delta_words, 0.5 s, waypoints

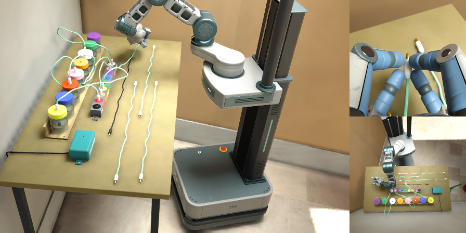R -112 960 1920, 32 60 73, 47 57 -68, 18, tips 0 -19 154, 15 0 153, 0 18 155, -19 0 155. Base. Camera 1049, 4 61 79, 100 -6 0

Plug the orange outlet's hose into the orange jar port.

R left 44 up 98 near 56 tipnear 9 cw 2 tipleft 26 close 5t500501500i500500500m500496498r504500498 B500500500
